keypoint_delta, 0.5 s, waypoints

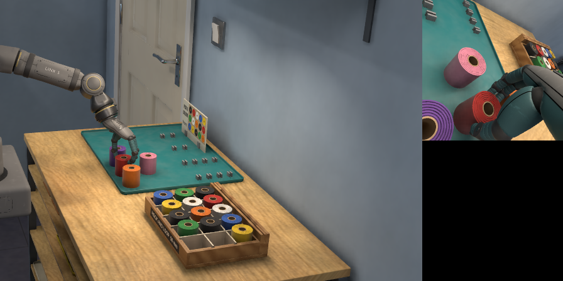R -193 749 1823, 0 100 0, 85 0 -53, 42, tips 13 12 104, 18 67 105, 3 67 105. Base. Camera 803, 2 35 94, 100 -7 0

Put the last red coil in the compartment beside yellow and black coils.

R521432466513499491488499507t501516497i500489499m500494499 B500500500
